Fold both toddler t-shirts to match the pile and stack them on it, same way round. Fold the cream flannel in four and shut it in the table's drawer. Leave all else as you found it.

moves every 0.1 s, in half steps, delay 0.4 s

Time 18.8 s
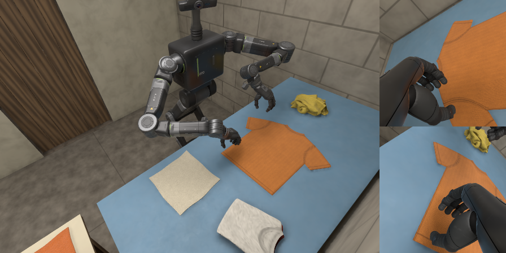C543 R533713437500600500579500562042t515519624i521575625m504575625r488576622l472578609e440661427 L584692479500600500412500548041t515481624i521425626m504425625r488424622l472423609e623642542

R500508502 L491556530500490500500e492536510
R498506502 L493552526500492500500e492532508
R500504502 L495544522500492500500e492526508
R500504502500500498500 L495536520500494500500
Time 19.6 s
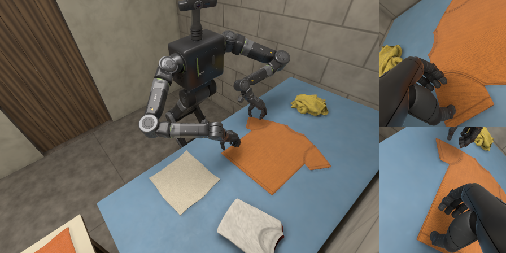C543 R533717437500600500579500562042t515519624i521575625m504575625r488576622l472578609e440663427 L581716490500600500407500536041t515481624i521425626m504425625r488424622l472423609e620656546

hold
hold
L500496502
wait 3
R498502500 L498500502
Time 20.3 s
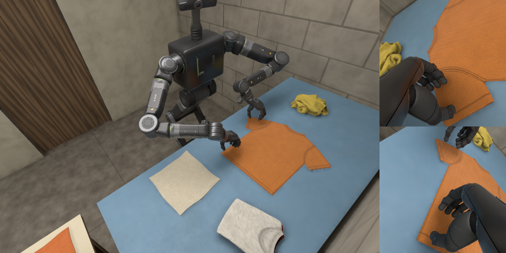C543 R533717437501600500579499562042t515519624i521575625m504575625r488576622l472578609e440663428 L581717491500600500407500536041t515481624i521425626m504425625r488424622l472423609e620657546

R498506500 L496504502
R498508500 L496508502
R498510502 L496510502
R498510502 L496512502
R496510502 L494512502
R498510500 L496510502
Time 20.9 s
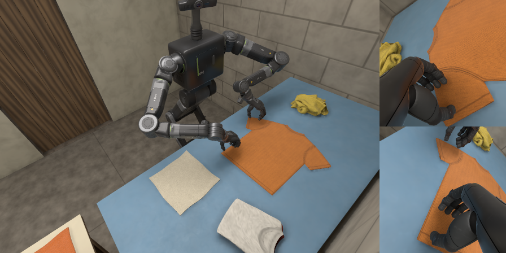C543 R533718437501600500579499562042t515519624i521575625m504575625r488576622l472578609e439663428 L581717491500600500407500536041t515481624i521425626m504425625r488424622l472423609e620657546

R498510500498500502500 L496510502500498498500
R498510502 L496510502
R498510502 L494510500
R498508502 L496508500
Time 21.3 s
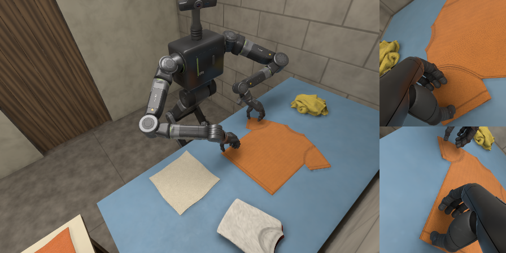C543 R532720437501600500579499562042t515519624i521575625m504575625r488576622l472578609e439664428 L580720491500600500407500536041t515481624i521425626m504425625r488424622l472423609e619659546

hold
hold
hold
R500500502 L500500502
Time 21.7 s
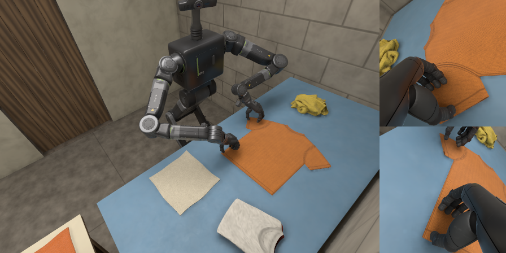C543 R532722436500600500579501562042t515519624i521575625m504575625r488576622l472578609e439665429 L579722491501600500406501535041t515481624i521425626m504425625r488424622l472423609e618661545

R500502502 L500502502
R500504502 L500504502
R498506500 L500504502
R498506500 L500504502
R500506502 L500506502
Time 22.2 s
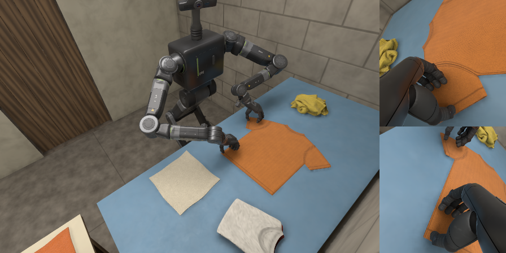C543 R532723437500600500579501562042t515519624i521575625m504575625r488576622l472578609e439665429 L579723491501600500406501535041t515481624i521425626m504425625r488424622l472423609e618661545

R500504502 L500506502
R500506502 L500506502
R500506502 L500504500
Rt500500501m500500501 L500506500
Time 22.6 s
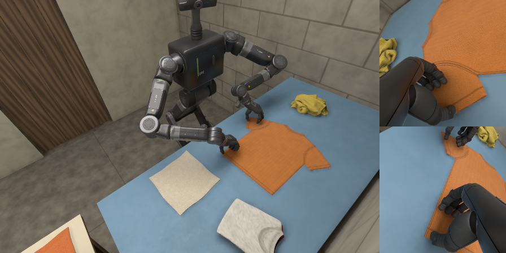C543 R532724436500600500579501562042t515519624i521575625m504575625r488576622l472578609e439665429 L579724491501600500406501535041t515481624i521425626m504425625r488424622l472423609e618661545

hold
L500506502
hold
R498504500 L500504502
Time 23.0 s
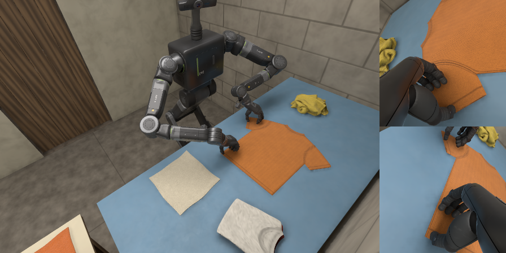C543 R532725436500600499579500562042t515518624i521575625m504575625r488576622l472578609e440666429 L579725491501600500406501535041t515481624i521425626m504425625r488424622l472423609e618662545

Rm500501501
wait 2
R500504502502500498500t500506500i500496500m500495500r500495500l500496500 L500504502500500498500t500495500i500505500m500505500r500505500l500504500
R500506502506500496500 L502504500500500494500
R500506502506500494500i500496500m500494499r500495500l500496500 L502506500498500492500i500506500m500505500r500505500l500504500
R502506502t500507499i500496500m500494499r500495500l500496500 L506506500t500495500i500506500m500505500r500505500l500505500
R502506504t500502499i500496500m500495500r500495500l500495500 Li500506500m500505500r500505500l500505500
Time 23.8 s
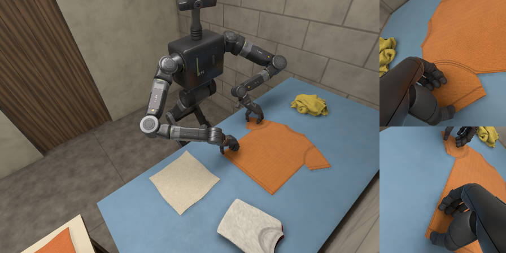C543 R532725436500600499579500562041t515519625i521575625m504575626r488575622l472578609e439666429 L579725491501600500406501535041t515481624i521425626m504425625r488424622l472423609e618662545

R504504504i500496500m500496500r500495500l500495500 L510506500t501495500i500506500m500505500r500505500l500505500
R504504506i500496500m500496500r500495500l500495500 L510504500t501495500i500506500m500505500r500505500l500505500
Rt501500500i500496500m500495500r500495500l500495500 L510504500t501494500i500506500m500505500r500505500l500506500
R504504504i500496500r500495500l500494500 Lt501494500i500506500m500505500r500505500l500506500
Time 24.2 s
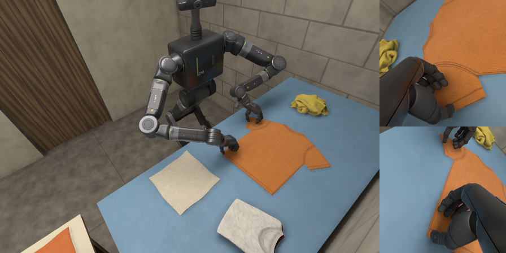C543 R532724437503600501579497562031t515523625i521569625m504567625r488568622l472572609e439666430 L579725491504600498407504535031t514478624i521433626m504432625r488431622l472429609e617662544

R504504504t501500500i500496500m500495500r500495500l500494500 L508506500t501494500i500507500m500505500r500505500l500506500
R504504506i500496500m500495500r500495500l500494500 L508504500t501494500i500507500m500505500r500505500l500506500
R504504506t500501500i500495500m500495500r500495500l501494500 L508504500t501494500i500507499m500505500r500505500l501506500
Ri500495500m500495500r500494500l501494500 L508504500t500493500i500508499m500505500r500505500l501506500
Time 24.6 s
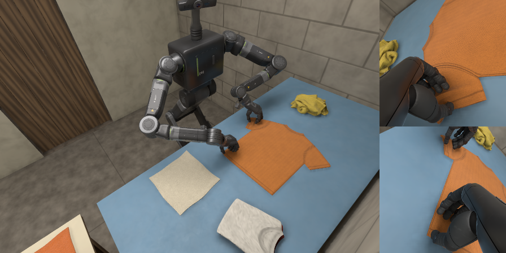C543 R533724437503600502579497562027t515521624i521564625m504562625r488562622l472566610e439666430 L580725491504600498407504535020t514474625i521440626m504438625r488438622l472436609e618662545

R504504504i500495500m500495500r500494500l500494500 L508506500t500493500i500507499m500505500r500505500l500506500
R504504504i500495500m500495500r500494500l500494500 Lt500493500m500505500r500506500l500506500
Ri500495500m500495500r500494500l500494500 L504504502t501496499m500505500r500506500l500505500
Ri500495500m500495500 Lt501497499m500505500r500505500
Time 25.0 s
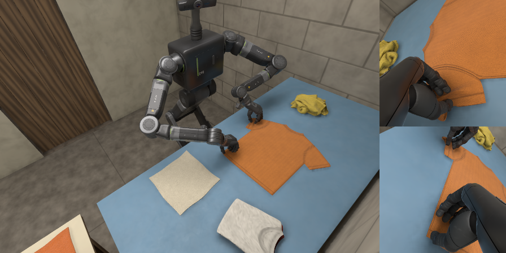C543 R533724437503600502579497562023t515519624i521559625m504556625r488556622l472558610e439666430 L581725490504600498407504535008t515469625i521448626m504444625r488444622l472443610e618662545

Ri500494499m500496500 Lt501487496i499505498m500502498
Ri500494499 Lt503472490i498512495m500505497
Rt501514498m500498498 Lt505460481i498518491m501508495
Rt502529493i499489495m500494496 L502506502t507458478i499521489m501509495
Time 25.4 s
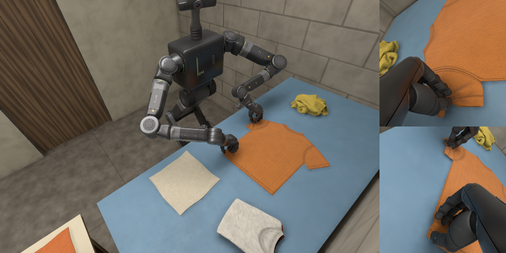C543 R534724438503600502579497562017t515519624i521553626m504549626r487548622l472550610e440667429 L582724490504600498406504535001t514467625i521452625m504450626r488451622l472451610e618661545

Rt504540485i498483491m501490494
R500504502t504536484i497483490m501490495
Ri497482490
Rt504534484
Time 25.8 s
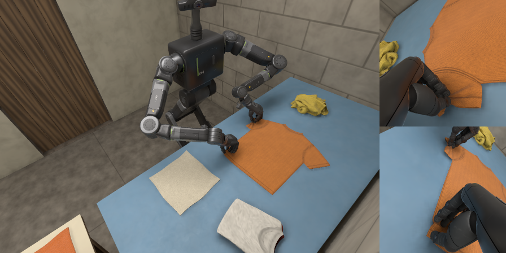C543 R534725438503600502579497562006t515526624i521546624m504547625r488547622l472549610e440667430 L582725490504600498406505535000t513464625i519451625m505451625r488453622l472451610e618661545

hold
Rt504534483
Rt504535483
hold
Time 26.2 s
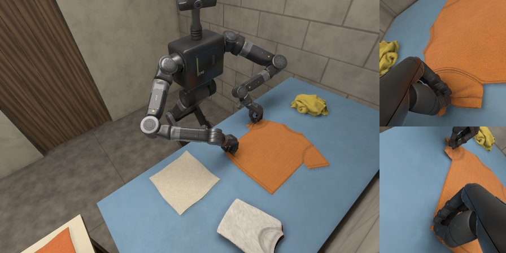C543 R534725438503600502579496562000t515534623i521546624m505545624r488547622l472549610e440667430 L582725490504600498406505535000t514462624i521452625m505450625r488453622l472451610e618661545

hold
R500498502 L502498502
R502494502 L502490502
R502488500 L502482500502502500500
R502484498 L504474498502504500500
R502480496 L506468494500506502500
R504478496 L508464492500508502500
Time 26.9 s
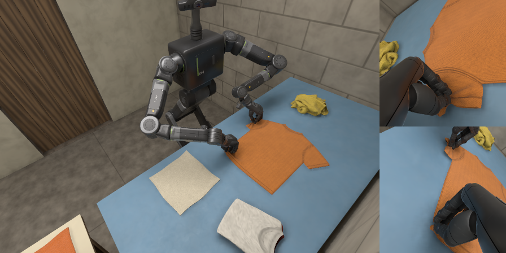C543 R534725438503600502579496562000t516535623i521547625m505545625r488547622l472549610e440667430 L582724490504600498406504535000t514462624i521452625m505450625r488453622l472451610e618661546

R508476494 L512464490502510502500
R508478492 L514464486504512502500
R510478488 L517464479504516504500
R512478486500500502500 L521464475504518504500e516458508
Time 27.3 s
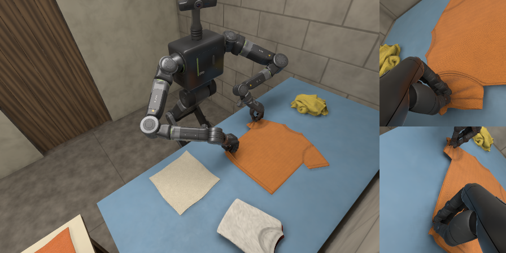C543 R534722437503600502579496562000t516535623i521547625m505546625r488547622l472549610e440666429 L583719489503600499408503538000t514461624i521451625m505449625r488453622l472451610e620658546

R513478484 L523466473504522504500
R515480484 L525468471504524504500
R515482482 L527472469506524504500
R515484482 L527476469506526506500
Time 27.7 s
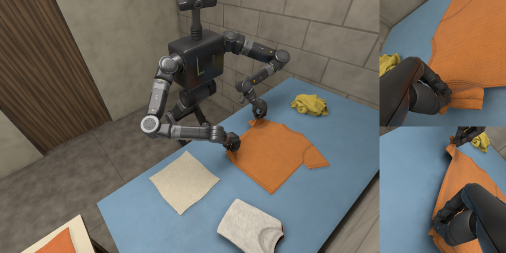C543 R536717435503600502579497562000t516535623i521547625m505546625r488547622l472549610e442664428 L586712485501600502412500548000t514461624i521451625m505449625r488453622l472451610e622651547

R515488480 L527480469504526506500
R515490482 L527484469504526504500
R515492484498500502500 L525488471504524504500m500511494
R512494486 L523490473504520504500t507466481
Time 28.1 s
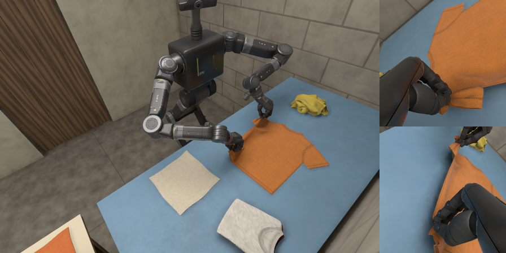C543 R539714431502600502579497562000t516535623i521547625m505546625r488547622l472549610e446663427 L590707479500600505420496560000t514461624i521451625m505449625r488453622l472451610e625645550

R510496488 L519492479504518504500
R508496490 L513496484502514502500e502486498
L508498492500508502500i497521489m503513493
R500498498 Lt508467481m503515493
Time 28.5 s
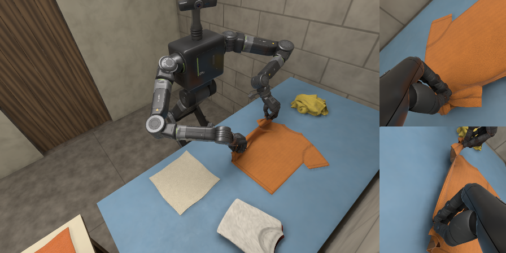C543 R542713427501600502579498562000t516535623i521547625m505546625r488547622l472549610e450663426 L596704473497600509432491573000t513457623i521453625m503448626r488453622l472451610e626641551

hold
Li497518490m500516492
hold
hold
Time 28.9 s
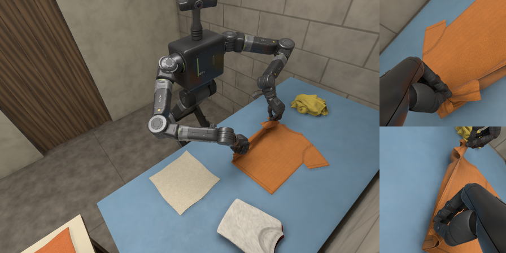C543 R543712425501600502579498562000t516535623i521547625m505546625r488547622l472549610e451663425 L598704470496599511438489578000t512453622i521456624m504446627r488453622l472451610e626639551

hold
L498500502
hold
hold
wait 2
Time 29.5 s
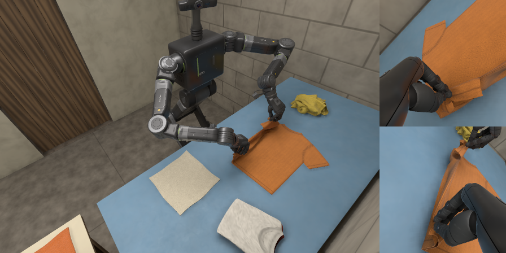C543 R543712425501600502579498562000t516535623i521547625m505546625r488547622l472549610e451663425 L598704470496599511438489578000t512452621i521456624m506445628r488453622l472451610e626639551

hold
R502494496 L504492494502506500500
R504492492498500498500 L510490486504512502500
R508492488 L515490478504518502500
R512498486498500500500 L519496475504520504500
R513500484 L523500473504522504500
R515502484 L525506471506524504500
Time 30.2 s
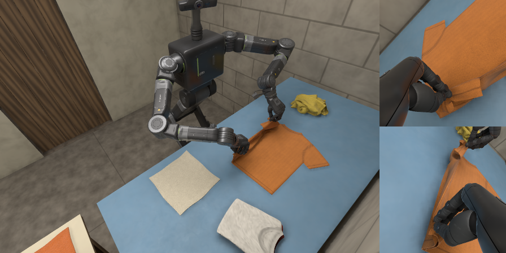C543 R544712425501600502579498562000t516535623i521547625m505546625r488547622l472549610e452663425 L599703470497599512440488579000t512452621i521456624m506445628r488453622l472451610e626639551

R515502482 L525510469506526504500
R515504482 L525512467504526506500
R513508482498500502500 L527516467504524506500
R513512482 L525522469504524504500
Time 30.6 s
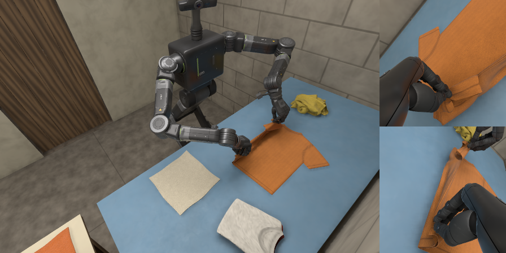C543 R546712421501600501579498562000t516535623i521547625m505546625r488547622l472549610e455663425 L603703464496599516452484586000t512451621i521456624m506445628r488453622l472451610e626638549

R513514484 L523526473504524504500
R512514486 L519528475504520504500t508471483
R510514488 L517528479504518502500
R508516490 L513530484504516502500e489510474
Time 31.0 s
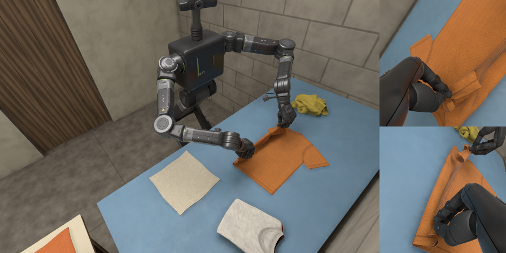C543 R549714418501600500579499562000t516535623i521547625m505546625r488547622l472549610e460663425 L608707458496598521468479592000t512451621i521456624m506445628r488453622l472451610e624639544

R506516492 L512530488502512502500
R506516494 L508530490500508502500
R504516496 L506528494500506500500
R502514498 L504526496500504500500
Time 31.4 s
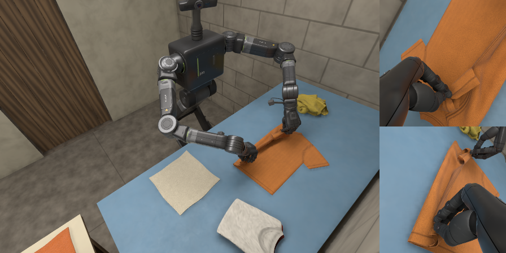C543 R552717414500600500579500562000t516535623i521547625m505546625r488547622l472549610e464664426 L612713453497597525482475595000t512451621i521456623m506446628r488453622l472451610e622642539

R500512500 L502522498
R498510500 L500518500
L500510502
hold
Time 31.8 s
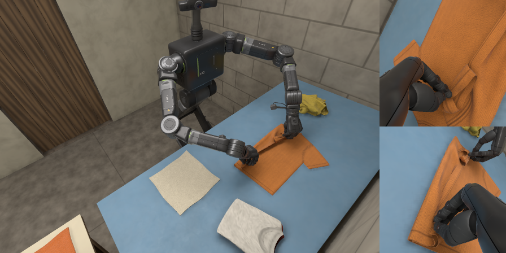C543 R553721413501600500579500562000t516535623i521547625m505546625r488547622l472549610e466665426 L614719451497596526488474596000t512451621i521456623m506445628r488453622l472451610e621645537

hold
hold
hold
hold
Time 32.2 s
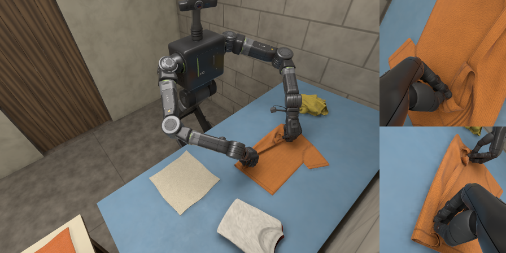C543 R553723413501600500579500562000t516535623i521547625m505546625r488547622l472549610e466666427 L614722450497597526488474596000t511450621i521457623m506446628r488453622l472451610e620646536

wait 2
Ri497481490m499508501r501508500l499507500
Rl496512503
Rm500508500r502510502l496514503
Rm500508500r501516505l498515502
Rm500508500r500516504l499515500
Rm500510500r500517503l500515499
R498498502m500511501r500515501l501515498
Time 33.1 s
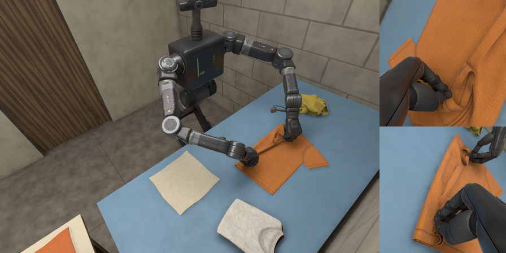C543 R553723413501600500579500562000t513547619i521545624m504555627r488554622l470558612e466666427 L614722450497597526488474596000t511450621i521457623m506446628r488453622l472451610e620646536

Rm500512501r500515500l502515497
Rm500512501r499513499l503515496
Rm500512501r499513498l504514495
Rm500512500r499513498l503511495
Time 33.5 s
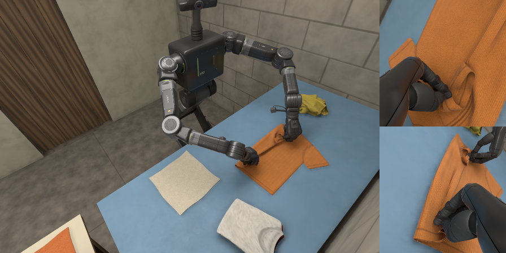C543 R553723413501600500579500562000t512553616i521542623m504568627r489576627l468579612e466666427 L614722450497597526488474596000t511450621i521457623m506446628r488453622l472451610e620646536

Rm500512499r499513497l501509495
Rm500512499r499512497l499508496
Rm500512498r500509497
Rm500510498
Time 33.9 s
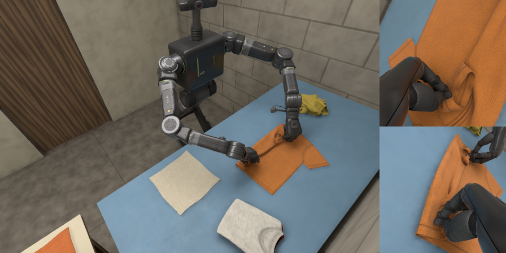C543 R553723413501600500579500562000t512553616i521542622m504581628r488591626l472595607e466666427 L614722450497597526488474596000t511450621i521457623m506446628r488453622l472451610e620646536

Ri498486492
hold
hold
R506498494t507507496i499491495m500493501r499489502l500494503e514490498 L498496502504500500500
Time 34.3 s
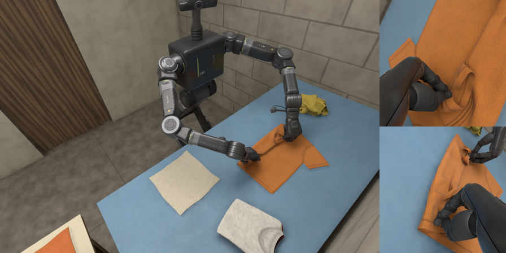C543 R553723413501600500579500562000t512554615i521542622m504595626r488605622l472603603e466666427 L614722450497597526488474596000t511450621i521457623m506446628r488453622l472451610e620646536

R512498488t501465509i501516503m500476500r499473500l500475507 L496494502510500502500
R519496479t501463509i502536504m500480500r500475500l500480506 L494492502514500502500
R521496475t502466507i502535504 L494494504516500504500
R523492471t504483502i500523501r500495499l501496500 L492492506518500503500
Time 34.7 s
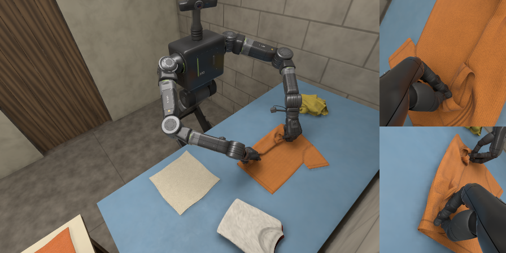C543 R553723412501600500579500562001t511554615i520541622m504598625r488604622l472603603e466666427 L614722451497596527488473596000t511450621i521457623m506446628r488453622l472451610e620646536

R523492471i499508500 L492490506520500503500
R523490471i499503500 L492490504522500501500
R521488473 L492490504524500501500
R519480473 L490490506524500503500
